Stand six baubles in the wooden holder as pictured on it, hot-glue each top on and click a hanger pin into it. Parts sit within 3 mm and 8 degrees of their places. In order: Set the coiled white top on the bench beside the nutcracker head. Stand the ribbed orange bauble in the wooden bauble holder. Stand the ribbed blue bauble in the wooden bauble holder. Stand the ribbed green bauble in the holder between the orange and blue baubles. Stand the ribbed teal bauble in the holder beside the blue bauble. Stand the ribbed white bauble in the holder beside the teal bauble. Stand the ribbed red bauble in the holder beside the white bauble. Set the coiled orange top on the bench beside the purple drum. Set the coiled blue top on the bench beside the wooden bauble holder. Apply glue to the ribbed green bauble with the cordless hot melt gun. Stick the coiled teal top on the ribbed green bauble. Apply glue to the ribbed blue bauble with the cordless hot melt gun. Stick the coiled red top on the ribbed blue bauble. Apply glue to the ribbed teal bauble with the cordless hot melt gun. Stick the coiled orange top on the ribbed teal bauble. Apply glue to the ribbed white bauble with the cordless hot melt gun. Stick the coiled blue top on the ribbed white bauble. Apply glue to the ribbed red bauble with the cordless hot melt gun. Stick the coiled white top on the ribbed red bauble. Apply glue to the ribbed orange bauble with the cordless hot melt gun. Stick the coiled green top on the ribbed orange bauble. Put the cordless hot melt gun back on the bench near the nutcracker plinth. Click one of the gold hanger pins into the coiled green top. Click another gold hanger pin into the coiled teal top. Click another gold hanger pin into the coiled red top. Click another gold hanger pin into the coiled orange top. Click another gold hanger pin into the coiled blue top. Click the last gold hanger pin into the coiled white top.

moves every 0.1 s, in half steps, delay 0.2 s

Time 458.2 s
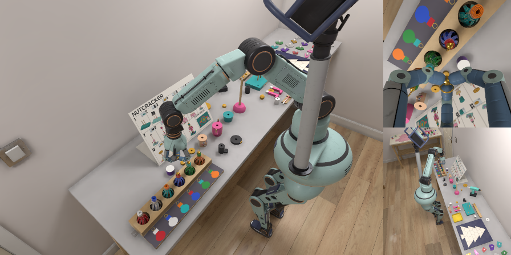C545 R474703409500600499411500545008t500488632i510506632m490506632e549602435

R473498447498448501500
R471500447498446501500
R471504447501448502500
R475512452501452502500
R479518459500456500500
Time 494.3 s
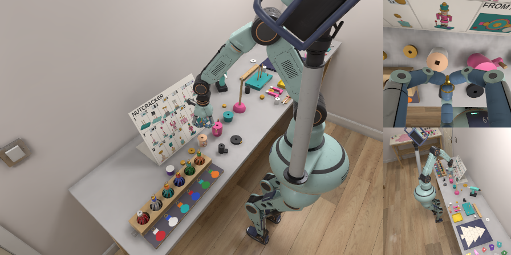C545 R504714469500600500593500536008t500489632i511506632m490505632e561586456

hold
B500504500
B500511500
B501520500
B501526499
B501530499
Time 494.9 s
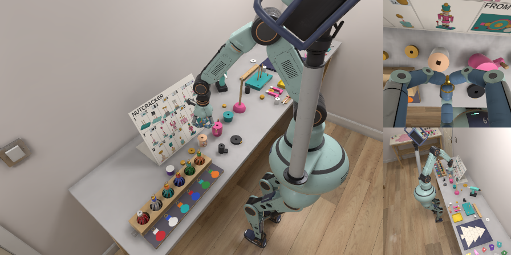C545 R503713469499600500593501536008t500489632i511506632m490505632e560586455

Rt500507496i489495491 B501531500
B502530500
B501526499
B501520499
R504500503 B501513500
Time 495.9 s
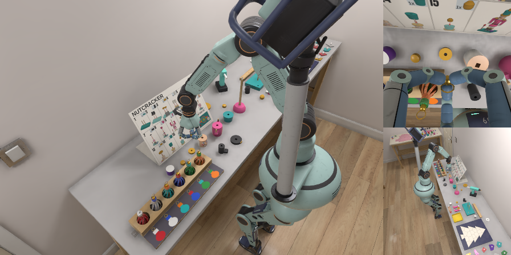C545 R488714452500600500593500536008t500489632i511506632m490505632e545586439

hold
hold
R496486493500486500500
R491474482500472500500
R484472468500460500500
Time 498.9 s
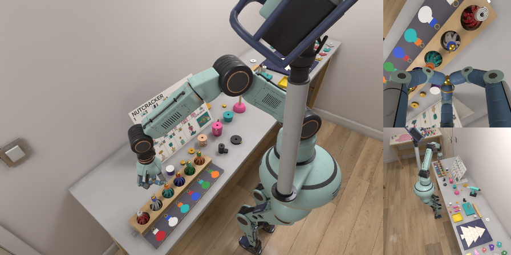C545 R451702380500600500408500540008t500489632i511506632m490505632e525602406

R468502442500448500500
R471504443500448500500
R474510448500450500500
R477516455498456501500
R484522472498466501500
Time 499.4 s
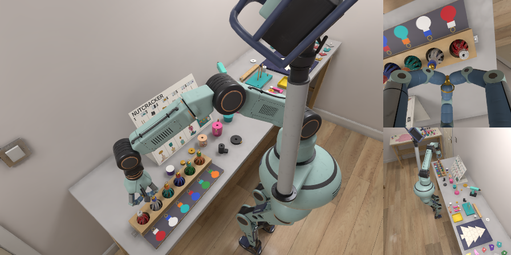C545 R443702364500600500400500492008t500489632i511506632m490505632e520613397

R491522487500476500500
R497512495
hold
R500500500499500503500
Rm510493492
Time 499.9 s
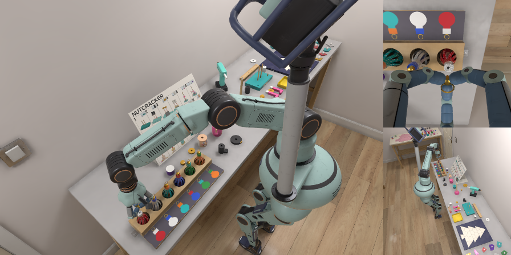C545 R440707357500600500406500465008t500489632i511506632m490505632e516621392

R500500500500500500500
hold
hold
R498518501
R495534503
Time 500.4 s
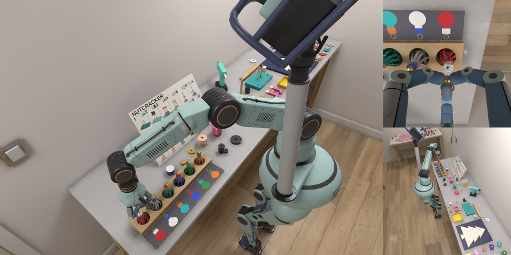C545 R440707357499600499406499465008t500489632i511506631m490505632e516621392

R495538503
R496528502
R500520500
R500512500
R500508500
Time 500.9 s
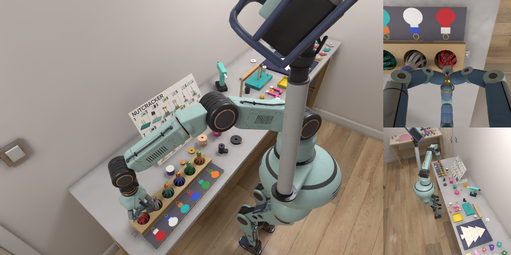C545 R439714357500600499406499465008t500489632i511506631m490505632e515624392

R500508500
R500512500
R500512500
R500514500
R500516500
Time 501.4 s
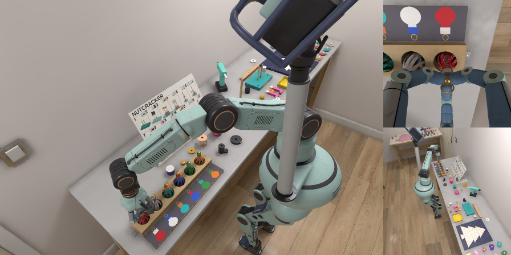C545 R439716357499600499406499465008t500489632i511506631m489505632e514625392

hold
Rt500506498i490494493
hold
hold
hold
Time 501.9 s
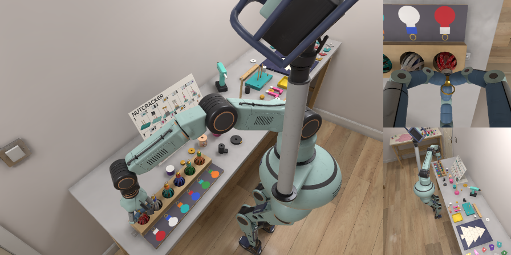C545 R439717357499600499406499465007t500489631i510506630m489505631e514626392

hold
hold
hold
R503508501
R503510501t500508495i487492490m513494490
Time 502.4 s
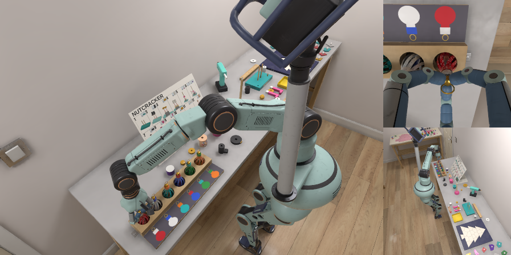C545 R439717357499600499406499465007t500489631i511506631m489505631e514626392

Rm514493490
hold
hold
R500506500t500507496m513493491
R500502500i488493491m512494491
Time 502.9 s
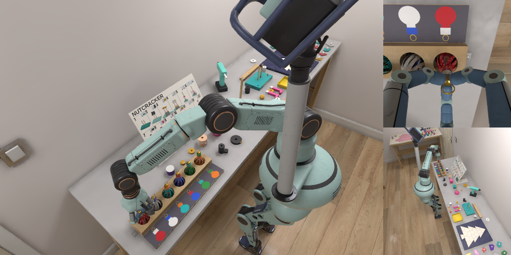C545 R439718357499600499406499465007t500489631i511506631m490505631e514626392

R500500500t500507497m512494492
R500496500t500506497i488493492m511494492
R501494502i489494492
R501494502m510495492
R502496504
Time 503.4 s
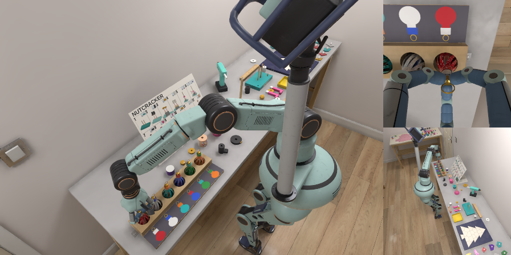C545 R439717357499600499406499465007t500489632i511506631m490505632e514625392

R503498505
R502498504
hold
hold
hold
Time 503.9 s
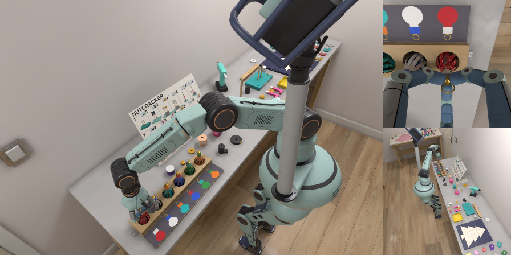C545 R439716358499600499406499465007t500489632i511506631m490505632e514624392

R500502500
R497506499
R497506499
R498506501
R500506500
R500506500
hold
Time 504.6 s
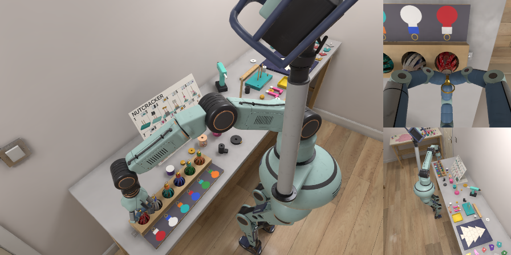C545 R439717358499600499406499465007t500489632i511506631m490505632e514625392

hold
R500504500t500504498i493496496m507497496
R500502500t500501500i499499500m501499500
Rt500498500i501501500m499501500
Rt500496500i503502500m497502500
R500496500t500492501i506504500m493504500
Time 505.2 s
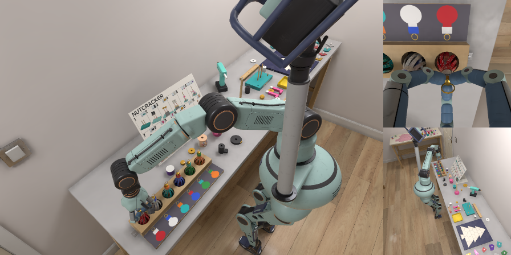C545 R439717358499600499406499465008t500489632i511506631m490505632e514625392

R500492500t500491501i507504500m493505500
R499490498i504502501m495504501
R500494500t500498500m498502501
R500496500
hold
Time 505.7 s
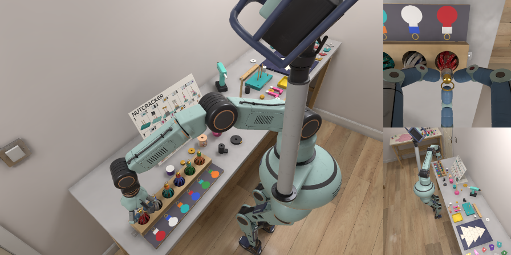C545 R439716358499600499406499465025t500479633i518510632m483510632e514625392

hold
hold
hold
R500474500t500489500i510506500m490505500
R501446502t500486505i515509507m485508507
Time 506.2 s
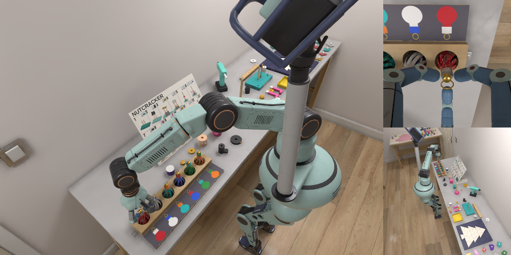C545 R439716358499600499406499465025t500479633i518510632m482511633e514624392

R509424509t500486506
R517418520
R533426539
R550442558t500498501
R560452568t500499500
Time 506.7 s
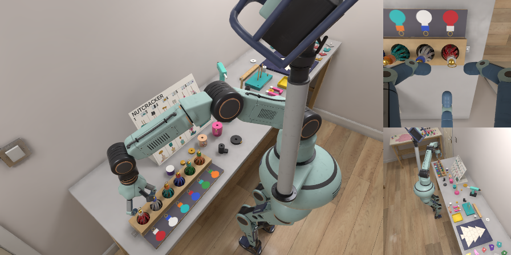C545 R441701360499600499406499465057t500464638i532518639m468518639e518616395

R560456570t500500499
R557460568
R551464561t500500501
R543470550
R532478536
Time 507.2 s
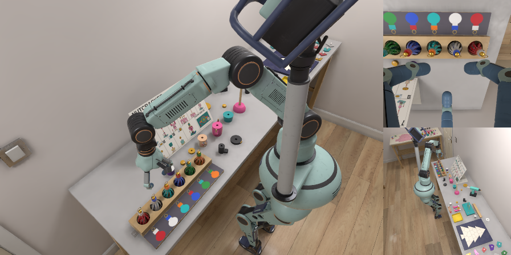C545 R457687379499600499406498465059t500463638i532519639m467519640e533595407

R514490518
R504496507
hold
hold
hold
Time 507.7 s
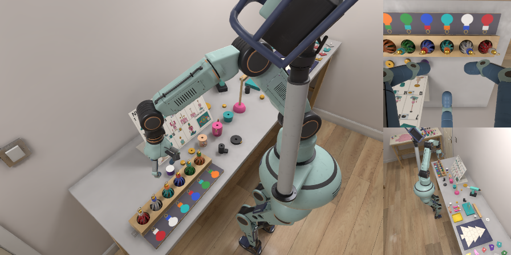C545 R462683386499600499406499465059t500463640i532519639m467519640e540588413

hold
hold
hold
hold
hold
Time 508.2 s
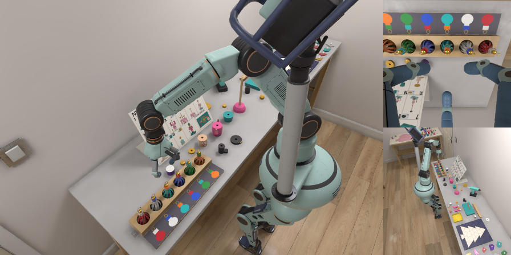C545 R462683386499600499406499465059t500463640i532519639m467519640e540588412

hold
hold
hold
hold
hold
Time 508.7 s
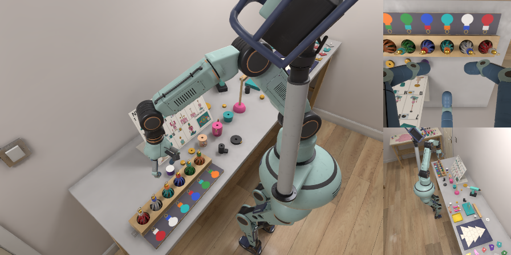C545 R462683386499600499406499465059t500463640i532519639m467519640e540588412

done
